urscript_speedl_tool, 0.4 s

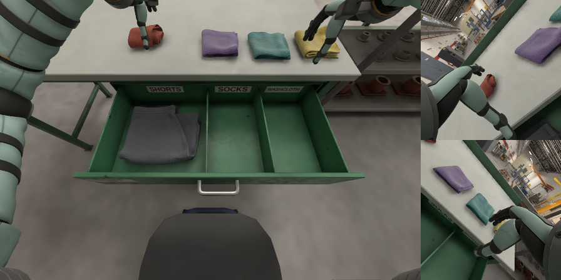R 250 214 351, 0 100 8, -1 -8 100, 65, tips 12 0 105, 18 78 106, 3 79 106. L -162 223 435, 0 99 13, 0 13 -99, 81, tips 13 31 89, 18 -110 90, 3 -110 91. Base. Head 0 45. Camera 549, 0 91 42, 100 0 0

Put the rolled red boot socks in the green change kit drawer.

speedl(in_tool([0.000, 0.000, 0.000, 0.00, 0.00, 0.00]), a=5) # right
rq_move(48) # right
set_thumb([0.000, 0.000, 0.000]) # right
set_index([0.000, 0.000, 0.000]) # right
set_middle([0.000, 0.000, 0.000]) # right
speedl(in_tool([-0.087, -0.110, 0.016, 0.01, 0.00, -0.02]), a=5) # left
rq_move(0) # left
set_thumb([0.000, 0.000, 0.000]) # left
set_index([0.000, 0.000, 0.000]) # left
set_middle([0.000, 0.000, 0.000]) # left
set_base([0.000, 0.000, 0.000])
set_head([0.00, 0.00])
